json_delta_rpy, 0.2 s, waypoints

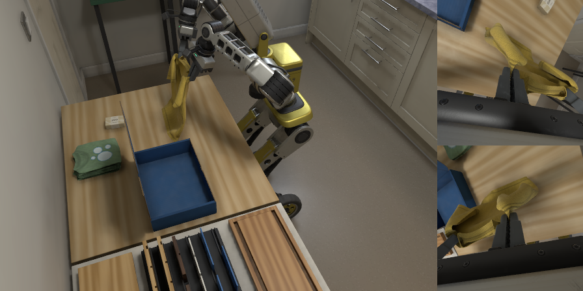R 369 -33 260, 34 22 -91, -16 -95 -29, 3. L 366 122 260, 35 -21 -91, 19 -94 28, 3. Base. Camera 613 1231 1052, -21 -67 -71, -95 32 -2

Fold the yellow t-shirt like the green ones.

{"right": {"position": {"x": -21.6, "y": 7.9, "z": -0.8}, "rotation": {"roll": -0.4, "pitch": -1.1, "yaw": -0.1}, "grip": 0.01}, "left": {"position": {"x": -19.5, "y": 12.5, "z": -1.6}, "rotation": {"roll": 0.1, "pitch": -1.2, "yaw": 0.2}, "grip": 0.01}, "base": {"forward": 0.2, "left": 0.1, "turn_left": 0.0}}
